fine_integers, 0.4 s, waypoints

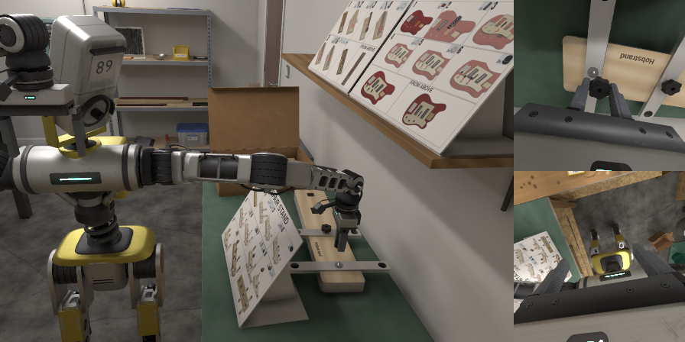R 278 22 512, 0 0 -100, 0 -100 0, 110. L 110 720 123, 1 0 -100, -99 15 -1, 33. Base. Camera 975 318 783, -90 14 -42, 14 99 4
27813,2153,51206,-31410,15,-3,11000,10950,72006,12259,-20469,23805,-88,3290,0,0,0

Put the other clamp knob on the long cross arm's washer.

27837,2159,51200,-31413,18,0,11000,12322,71992,9438,-21192,23201,25,2293,-11,-1,0
